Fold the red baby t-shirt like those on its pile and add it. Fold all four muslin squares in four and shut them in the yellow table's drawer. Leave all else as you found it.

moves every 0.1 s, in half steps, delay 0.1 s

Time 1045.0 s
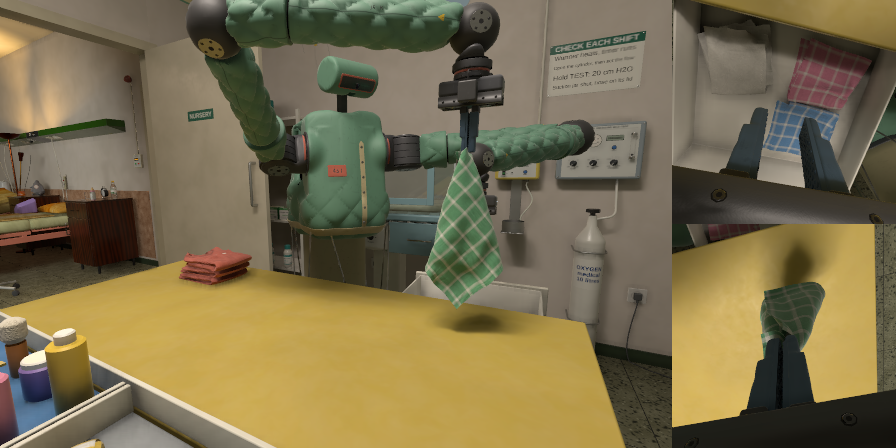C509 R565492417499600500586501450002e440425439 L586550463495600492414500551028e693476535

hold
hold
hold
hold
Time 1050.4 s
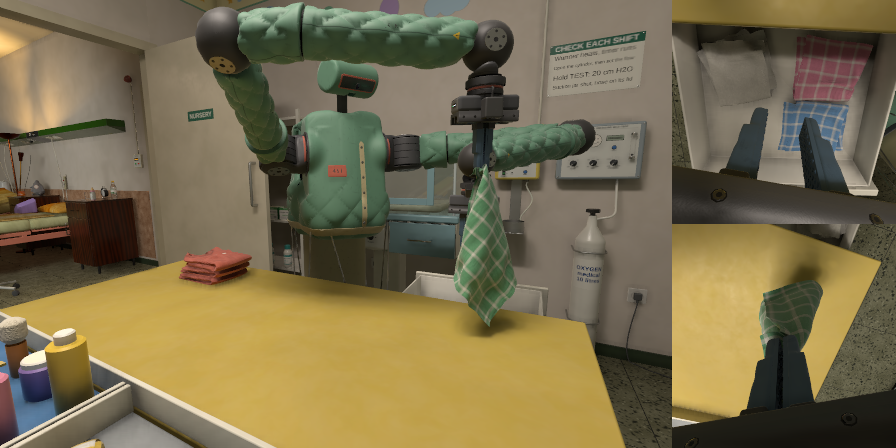C509 R571501416500600501600500502002e446434435 L586550461495600494425500567028e692476533

R500546468498468498500e516544484 L496496488502522498500
R496550462498470500500e516542486 L494496486502524498500
R490550460500478500500e512544486 L492496486500526500500
R486550462500488500500 L492498482500528500500
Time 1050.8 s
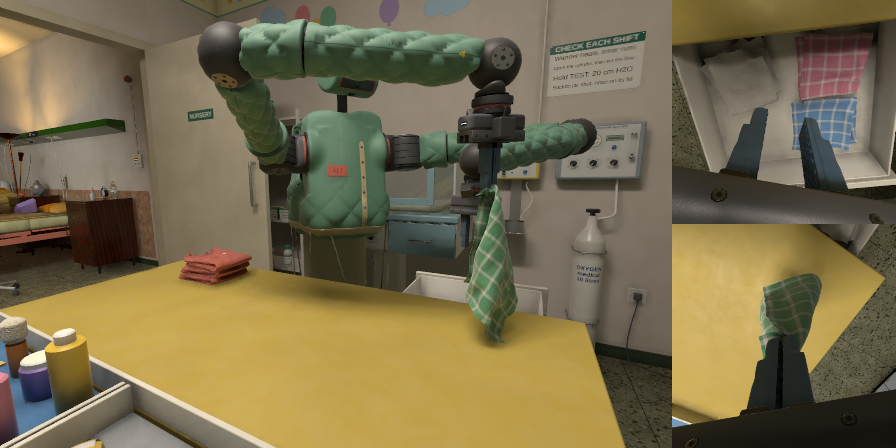C509 R572511409500600500597500526002e447442432 L586550458496600496437500578028e691475530

R480548460498494498500 L490496476500528498500
R478548460498496500500 L488496474502528496500
R476546458 L484496472502528496500
R475548456500498500500e506540490 L484498468500526498500
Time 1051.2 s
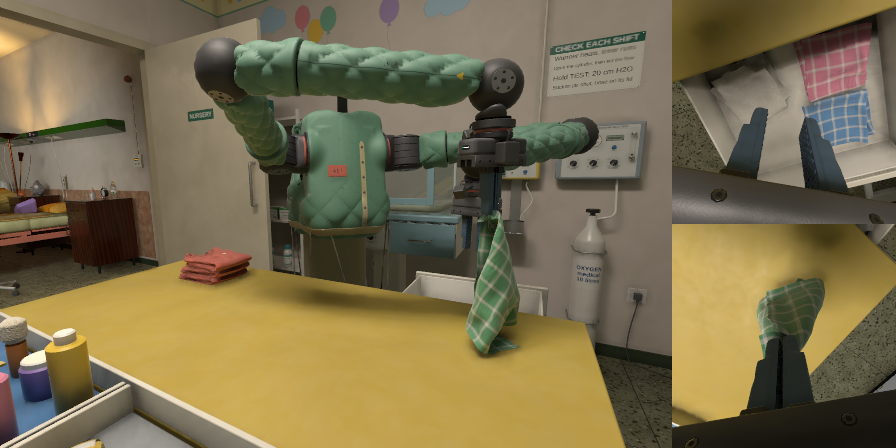C509 R569522401500600500595500532002e445449430 L584550454496600498454500589028e688475525

R475544456 L484498466500526498500
R476542460500498500500 L484496466500528498500e473496456
R472544458 L482496464500528498500e473496456
R471546456 L482496462500528498500e476500458
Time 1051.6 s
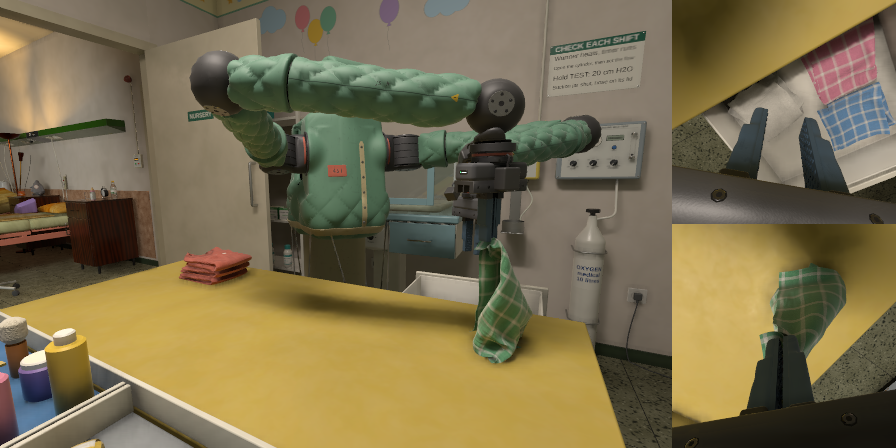C509 R564532391500600501594500533002e444456428 L581550446498600499473500596028e684474518

R472546458 L480498460500530498500e476504458
R476544460 L480498460500530498500e469504454
R474546460 L478502458500532498500e467506452
R474548460 L477502456498532498500e465506452
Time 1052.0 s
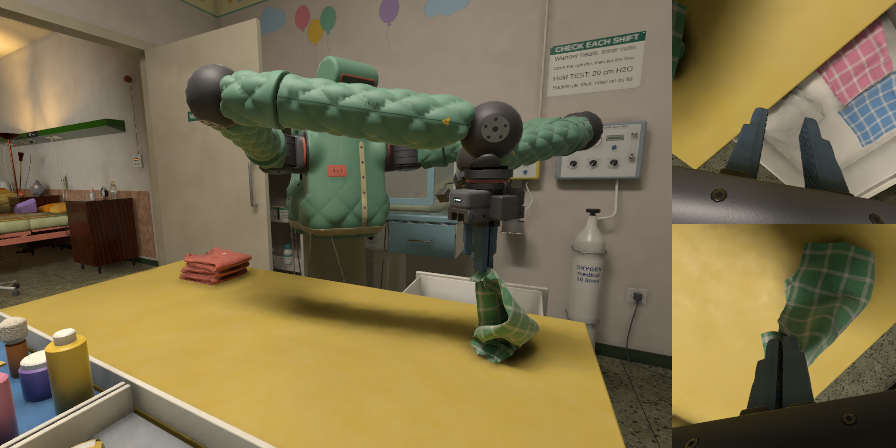C509 R559542382500600501594500533002e442462427 L577550438499600500494500600028e679473510

R472548460 L475504452498532498500
R474546460 L475506452498530500500
R474544460e510542496 L475508452500530500500
R474544458e516540496 L475508452500530498500
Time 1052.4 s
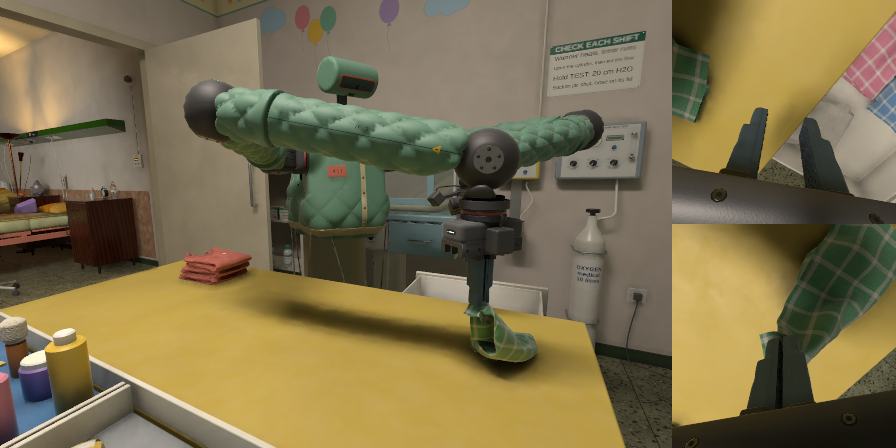C509 R553553373500600501594500533002e441469426 L573551428500600500517500599028e673473501

R472544458e516544496 L475508452498530498500
R472546458e514546498 L477510452498528500500
R474536462e520542496 L482508458500522500500
R478532468e520538498 L482508466500518500500
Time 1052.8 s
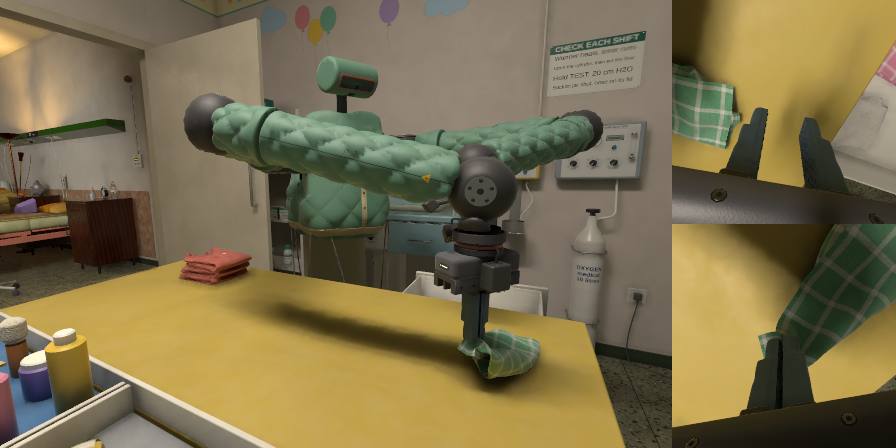C509 R548563364500600501594500533002e441475426 L568554417500600500537500593028e667475493

R484520478 L486506476498512500500
R490512486 L492502482498508500500
R494502494 L496498492
hold
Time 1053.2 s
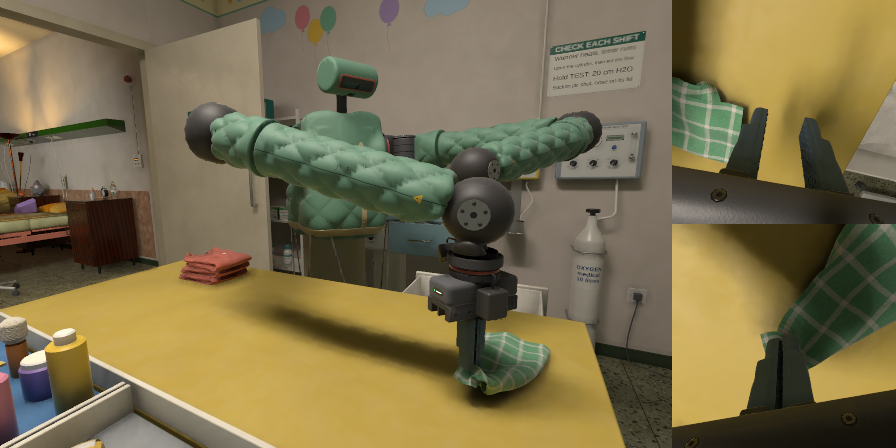C509 R545568359500600501594500533002e441478425 L566556411500600500547500589028e663476489

hold
R498498502
hold
hold
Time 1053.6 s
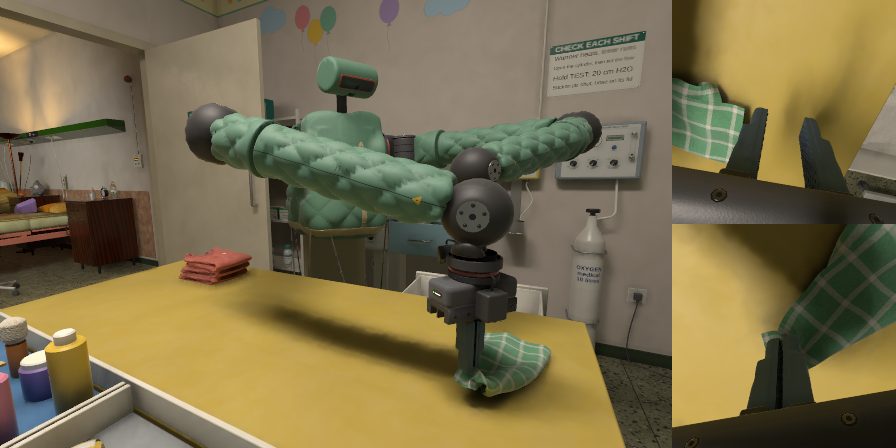C509 R545569358500600500594500533002e441479425 L566556411500600500547500588028e662476489

L496496502
L494496502
hold
R498496502
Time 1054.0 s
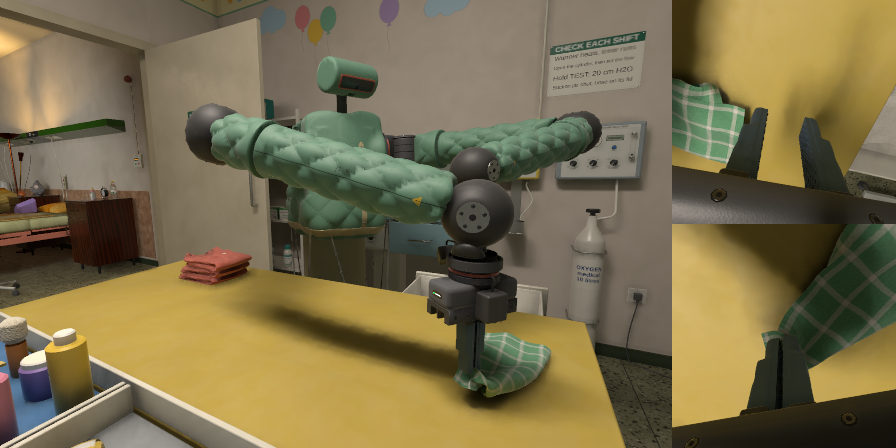C509 R545569358500600501594500533002e441479425 L565556411500600500547500588028e662476489

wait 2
L498498490
L500500480500502500500
L500504468500504500500
L500510460e472512472
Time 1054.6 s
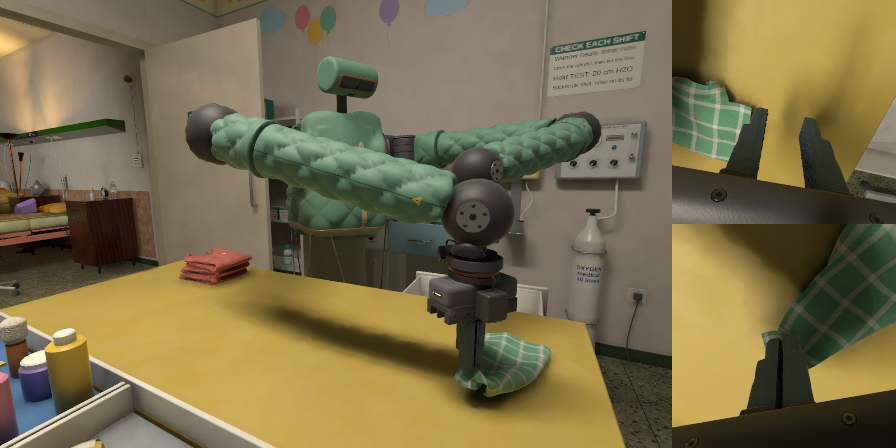C509 R545569358500600500594500533002e441479425 L565556408500600500548500588028e661477488

L501514456500502500500
L501518456500504500500
L500524460
L500528462
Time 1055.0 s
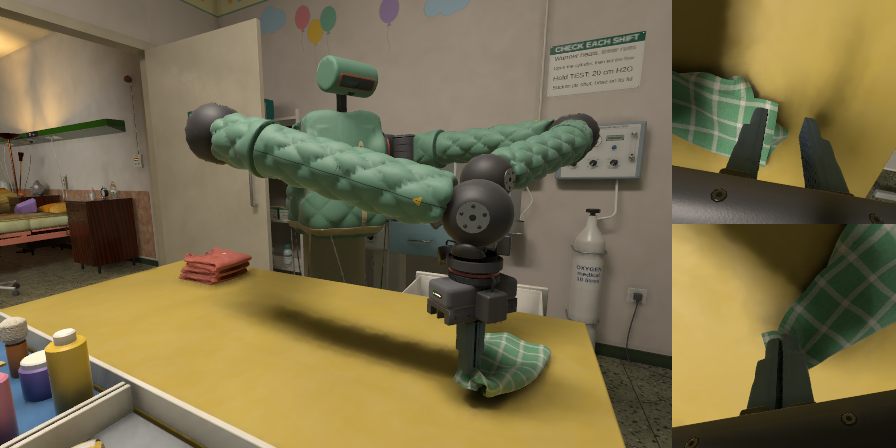C509 R545569358500600501594500533002e441479425 L566560398499600500550500587028e657478484

L502532468
L500536474500502498500
L498540482e472526476
L498542488
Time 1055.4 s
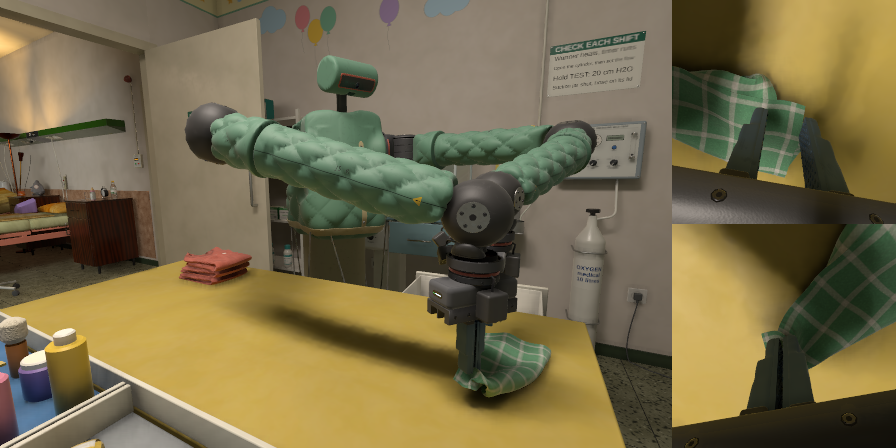C509 R545569358500600501594500533002e441478425 L566568392500600501551499586028e653483480

L498538494
L498532500
L498524502
L498518502
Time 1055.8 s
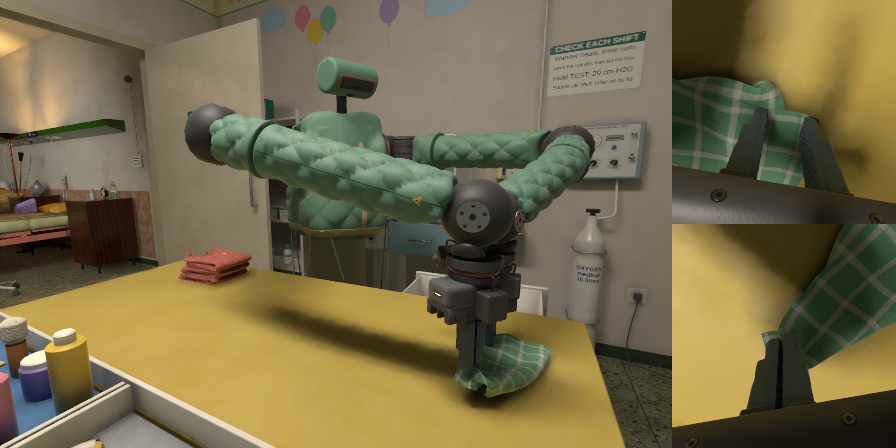C509 R545569358500600501594500533002e441479425 L566576390500600501551499586028e651486479

hold
hold
hold
hold
L498498502496500502500
